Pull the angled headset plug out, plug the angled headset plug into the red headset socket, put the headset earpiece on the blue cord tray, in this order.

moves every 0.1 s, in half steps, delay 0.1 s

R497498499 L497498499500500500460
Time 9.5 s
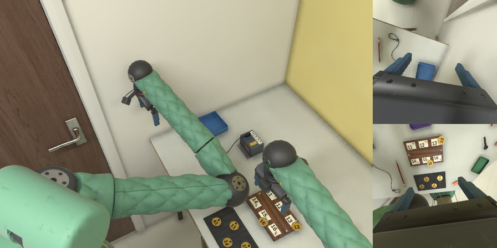C549 R550749387500600500553500415110e595707270 L448753484500600500448500585110e519749395

L497498499500500500460
L497498499500500500460
L497498499500500500460
L497498499500500500460
L497498499500500500467
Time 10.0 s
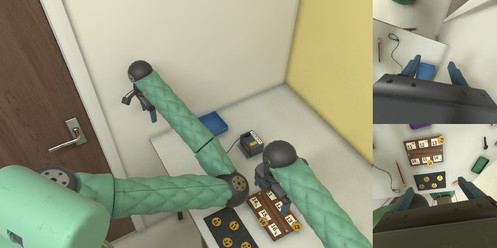C549 R550749387500600500553500415110e596707270 L448753484500600500447500585058e519749395

hold
R497496499 L498496501
R497490499e500498504 L498490501e502494495
R497478499e500488504 L497480499e502484495
R498466501e500476504 L497468499e501474493
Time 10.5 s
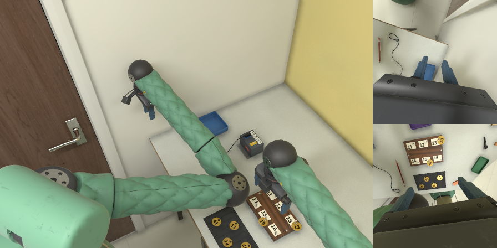C549 R550748387500600500553500415110e596707270 L448752484500600500447500585035e519748395

R497496499e499504503 L497498499e500500491
Re499520503 Le501516493
hold
hold
R497498499
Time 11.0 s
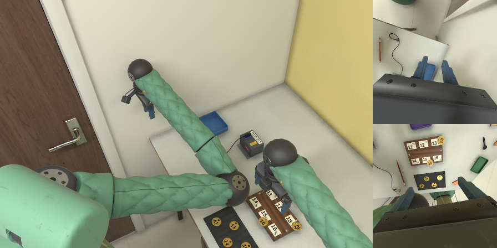C549 R551747387500600500552500415110e596706270 L449751484500600500447500585035e519748395

hold
R505498493
R524498485
R542498476
R554496469
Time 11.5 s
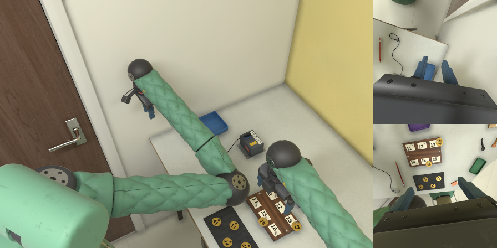C549 R554747385500600500553500415110e596706268 L448752484500600500447500585035e519747395

R557496466
R551498469
R540498477
R527498486
R514496493
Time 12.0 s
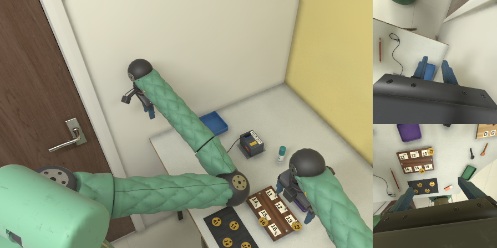C549 R567747378500600500553500415110e596706257 L448751484500600500447500585035e519747395

hold
hold
R497498499
R497498499
hold
R494496501
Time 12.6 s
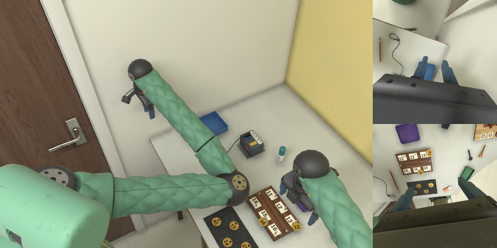C549 R568747377500600500552500415110e596706255 L448751484500600500447500585035e519747395

hold
hold
hold
L496498500500484500500e514474488
L496498500500466500500e526440482
R497496499 L498496501500444500500e537410476
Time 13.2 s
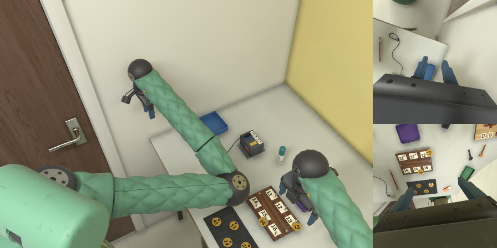C549 R568747377500600500553500415110e596706255 L448752484500600500444500583035e520746395

L497496499500426500500
L497498499500408500500e510482488
R496496502 L496500500500398500500
L496500502500394500500
L498498501500394500500e499506494
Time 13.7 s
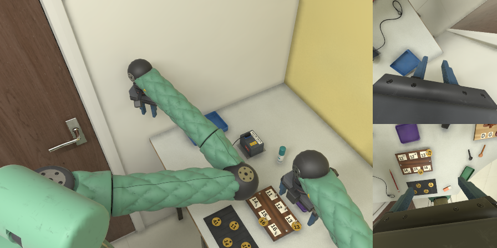C549 R568747377500600500553500415110e596706255 L448751484500600500404500529035e524733393

L498498501500400500500e497516495
L496498500500410500500
L496498500502430499500
L496498500502452499500
L498500501500474500500
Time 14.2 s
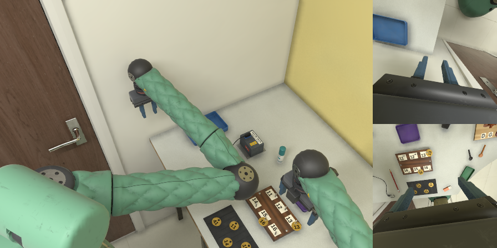C549 R568747377500600500552500415110e596706255 L448751484500600500413500450035e524733393

hold
L496498502
hold
hold
hold
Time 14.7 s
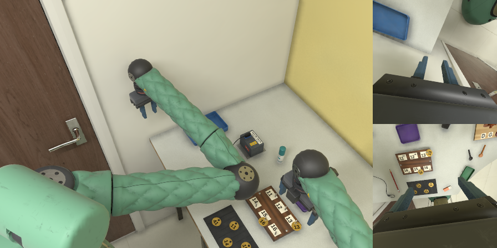C549 R568747377500600500553500415110e596706255 L448751484499600500420500440035e525733393

L496498500
L494498501
hold
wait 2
L497496499
R497490499e501494506 L497490499e499496494
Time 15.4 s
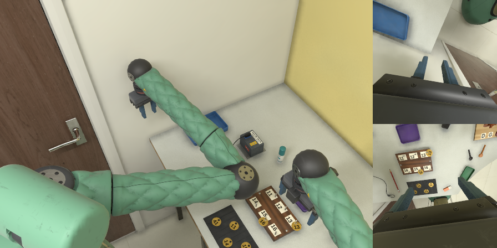C549 R568747377500600500553500415110e596706255 L448751484499600500420500441035e524733393

R497478499e501482506 L496480500e499486494
R496466500e501472506 L496468502e500474496
R496458500e499468507 L496460500e500468496
R496448502e500462509 L496450502e501460497
R496444502e500460509 L496446502e501456497
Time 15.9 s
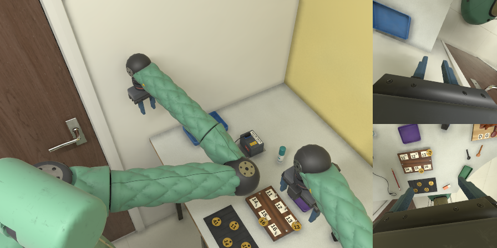C549 R568740377500600500553500415110e596700255 L448744484499600500420500440035e525727393

R496450502e499462507 L498452501e500458496
R497456499e499464507 L497458499e501462493
R497460499e499468507 L497460499e501466493
R496460500e499468507 L496460502e500466496
R496460502e499468507 L496460502e499466494
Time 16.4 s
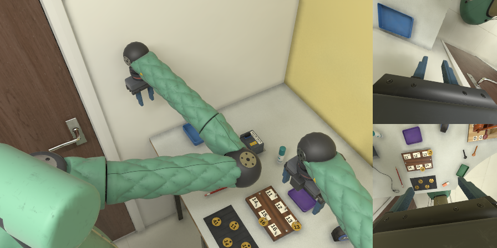C549 R568729377500600500552500415110e596688255 L448733484499600500420500441035e525716393

R496452502e499462507 L496454502e500460496
R496454502e499464507 L496458500e501462493
R496454500e499464507 L496456500e501462493
R496454500e499462507 L496456500e499462494
R498450501e499458507 L496450502e500456496
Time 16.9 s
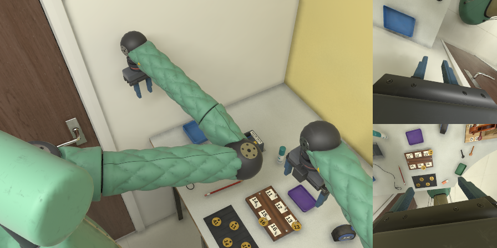C549 R568718377500600500553500415110e596678255 L448722484499600500420500441035e525706394

R498450501e499460507 L496452500e501458493
R496452500e499460507 L496454500e501458493
R496454500e499462507 L496456500e501460493
R496454500e499462507 L496456502e501460493
R496452502e500460509 L498452501e501460493
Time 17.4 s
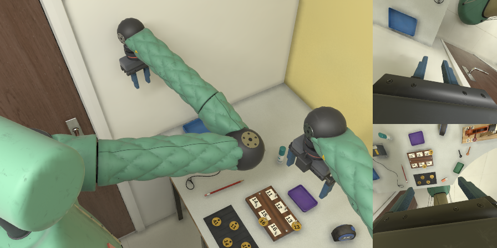C549 R568706377500600500553500415110e596666255 L448710484499600500420500441035e525694394

R496454502e500462509 L498456501e501460493
R496458500e499466507 L496460500e501464493
R496458500e499468507 L496460500e499464494
R496462500e499466507 L496464500e498466492
R496472502e499474507 L496472502e500472491
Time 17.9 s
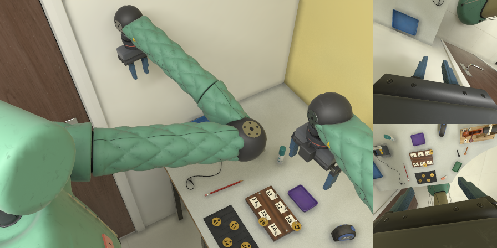C549 R568695377500600500552500415110e596655255 L448700484499600500420500441035e525683393

R496482502e500486504 L496484502
Re499500507 Le499498494
hold
hold
hold
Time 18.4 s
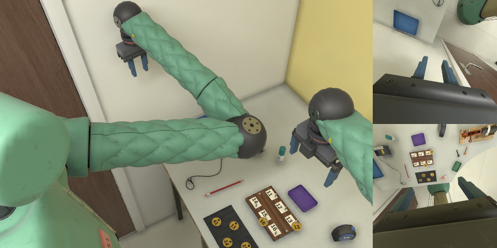C549 R568693377500600500553500415110e596651255 L448697484499600500420500441035e524679393

R496496500
hold
L492496502502498499500
L492494506504496498500
L492492511506492499500e495512503
L490490516506490499500e494520505
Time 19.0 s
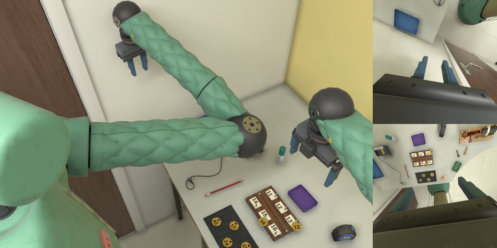C549 R568693377500600500553500415110e596651255 L448697484500600501420501439035e524679393

L488488520509488500500e490528507
L485484524512486498500e488528511
L483482527516482496500e486532512
L483476532518480495500e482534518
L484472533520478494500e482540516
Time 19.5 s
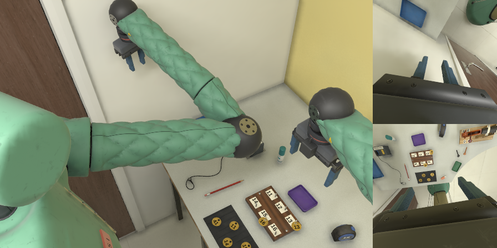C549 R568693377500600500553500415110e596651255 L446694490500599511428508431035e522684397

L483468536521476493500e480546517
L483466536523476492500e476546519
L483460541525474491500e474552520
L486454541527474491500e469554523
L489448540530474489500e466558520
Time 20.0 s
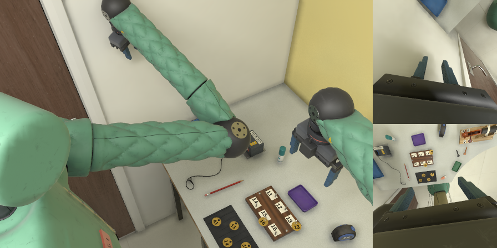C549 R568693377500600500553500415110e596651255 L442686499502596530445525421035e516695405

L491444539532476488500e460562523
L490428546535476484500e455556535
L488412554541476483500e448556539
R489496506 L486508503496504502503e513498477
L482520500495506507500e526484464
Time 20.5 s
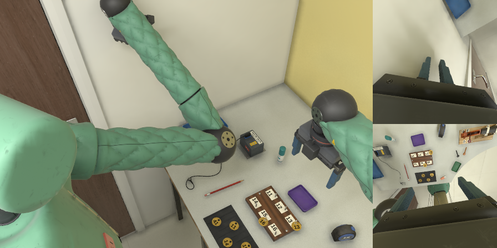C549 R569693376500600500552500415110e596651255 L445678503505590544462543418025e506708412

hold
hold
L479522500496500509500e525490457
R491500500 L492498502500500500500e509504475
L495496507e497520481
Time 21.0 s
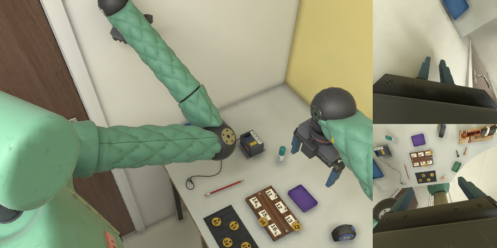C549 R568693376500600500553500415110e596651256 L445678502507590542458541419028e507706413

R501500502 L496488509
R505498497 L504494500500494496500e521484471
R504498495 L520496487494494489500e543452457
L542504480489496483500e567418438
L566518483487496480500e572408422
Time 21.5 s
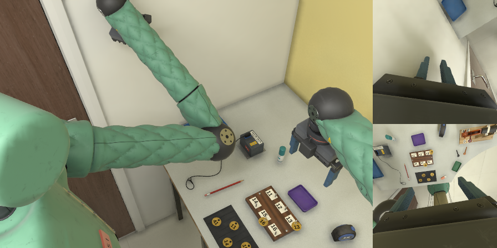C549 R568693377500600500553500415110e596651255 L446678502510591541461541418028e509704410

L584526497488494481500e555430424
L592532515489492483500
L590538530493490486500
L592540538493490486500
R494496505 L592540538493490486500e506506465
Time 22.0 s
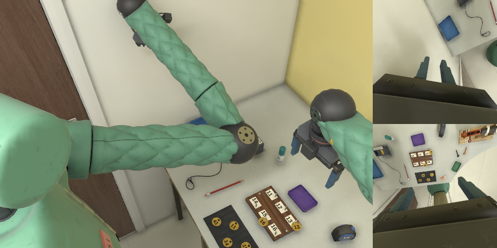C549 R569693376500600500552500415110e596651254 L467686503522592533472538412028e521689395

L592540538493490486500e493530479
L594542537494490485500e484550486
R496496500 L596540537494490485500e473566496
L597540535494492485500e474558502
L595540534494492485500e485532501
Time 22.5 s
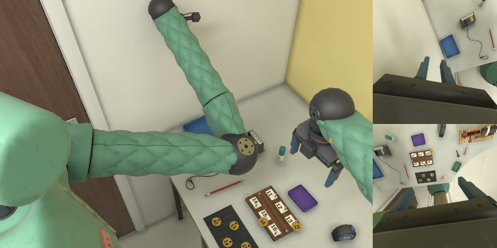C549 R568693376500600500553500415110e596651254 L492696512530591529485535407028e519696390

L596540536493490483500e485530506
L594538537493490483500e487522509
R496496500 L588538535493492486500
L580532532495492487500
L561524527497494490500
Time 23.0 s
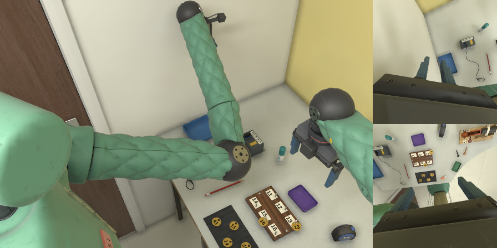C549 R568693376500600500553500415110e596651254 L517707521539589526496529404028e516702391

L541516517498496492500
L523508513
L518506509500498496500
L511504508498498496500
L505500504
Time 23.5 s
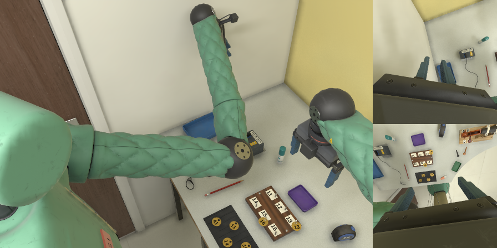C549 R568693376500600500552500415110e596651254 L529712525543587525501527404028e517700391

hold
hold
hold
Le489518510
Le472548519
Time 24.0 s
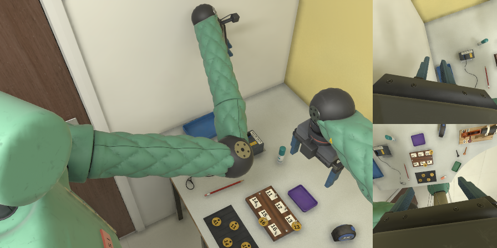C549 R568693376500600500553500415110e596651254 L530712525544586525502527404028e517699391

L495498503e454572529
Le445580533
Le442578535
Le441574538
Le439568539
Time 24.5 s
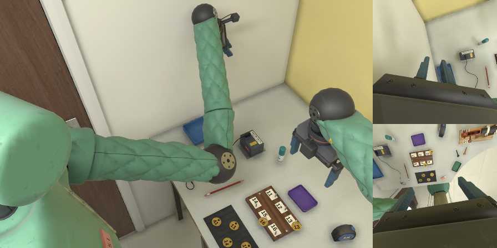C549 R568693376500600500553500415110e596651254 L530712526543587525502527404028e507716397

Le436564542
Le433558544
Le430554548
Le428550549
Le428544552
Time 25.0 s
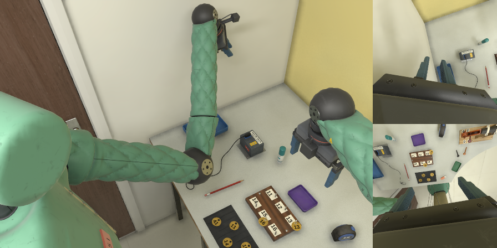C549 R568693376500600500553500415110e596651254 L530712526543587525502527404028e490732407

Le426540552
Le425534555
Le423530556
L497496499e425522555
Le442514544
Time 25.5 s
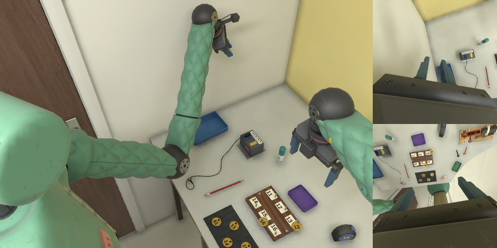C549 R568693376500600500553500415110e596651254 L530712526543587525502527404028e471743419

R497498499
hold
hold
hold
L500500496503500501508
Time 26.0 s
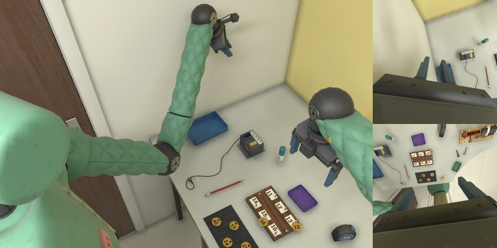C549 R568693377500600500553500415110e596651254 L530713526544587525502527404028e463745424

L503514485505506506500
L508532473508514511500
L515550460511520517500
L521562453514524522500
L524570447515526524500e462530488
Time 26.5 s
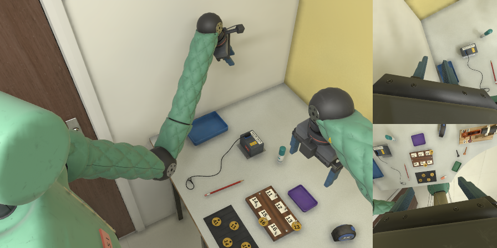C549 R568693377500600500553500415110e596651254 L532720520538589526489533406036e459749422

L522570448514526527500e461526491
L520570449514526527500e465522494
L522566448512526527500e470516495
L521566450511526526500
L521564450510526528500
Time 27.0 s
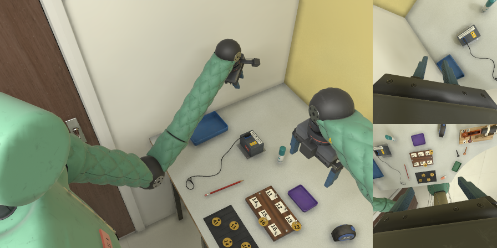C549 R568693377500600500553500415110e596651254 L539739507523592531460537416036e449756418

L520564451509526529500
L520562451510526531500
L518560452507524530500
L517558455505522531500e499494512
L516558458506522533500
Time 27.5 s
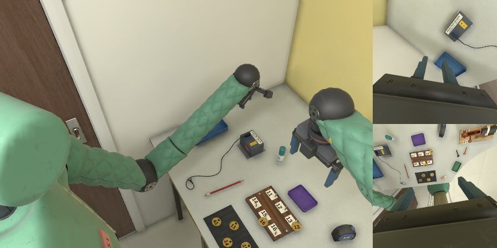C549 R568693376500600500553500415110e596651254 L544756495505594535434529431036e443759418

L514560461506522533500
L514564461505522531500
L513568464505522531500
L510574472504522529500
L507574478505520527500e512490510
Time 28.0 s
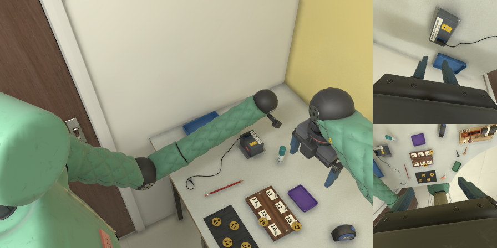C549 R568693376500600500553500415110e596651254 L548773485485590541416510447036e442759419

L502566487503516519500e509492509
L498552496502510512500
L496528502
L498508501501502502500
hold
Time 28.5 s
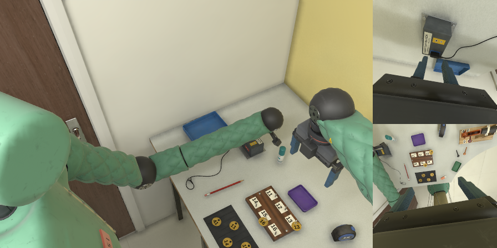C549 R568693376500600500553500415110e596651254 L549786483478587545410500456036e441758420

L497496499
hold
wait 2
L499496498
hold
hold
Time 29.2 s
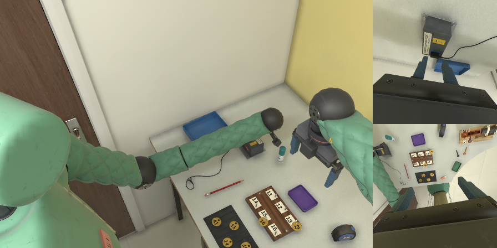C549 R568693376500600500553500415110e596651254 L549786483478586545410500456036e441759420

hold
L493510508
L490524516
L490528516
L493522513
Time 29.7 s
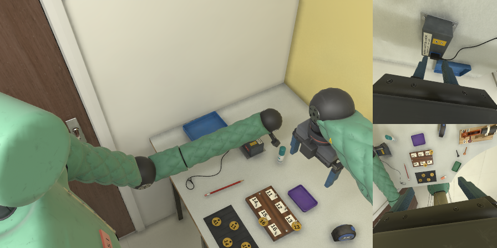C549 R568693376500600500553500415110e596651254 L548789485478586545410500456036e441759420

L493514508
L494508505
L496502502
hold
L497498499
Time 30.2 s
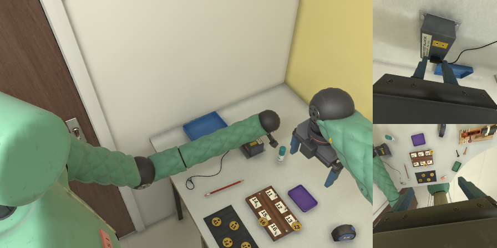C549 R568693376500600500553500415110e596651254 L548793487478586545410500456036e440759420

hold
L497498499499500498464
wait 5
L497490499
L498482501
L498474501
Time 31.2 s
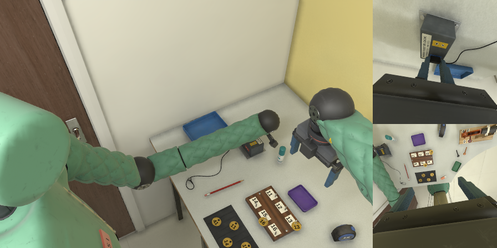C549 R568693376500600500553500415110e596651254 L547793487478587545410500456025e440759420

L497466499
L496458497503498496500
L493460495501496493500
L488478490495488487500e503502494
L485492488491482478500
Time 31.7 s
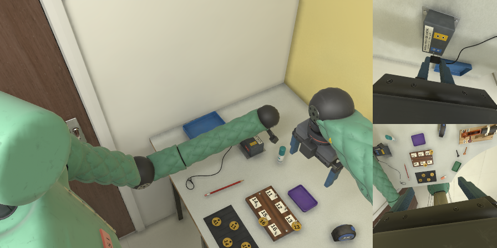C549 R568693376500600500553500415110e596651254 L547786486480587544411503455025e439759420

L484500486491480473500
L481502485490478472500
L480502483489478470500
L479500482490478469500
L477500483491478471500
